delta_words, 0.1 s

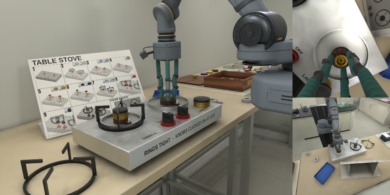R 70 250 907, 0 100 0, -83 0 55, 39. Camera 356, -1 27 96, 100 5 0

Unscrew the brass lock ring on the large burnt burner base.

R right 0 cw 28
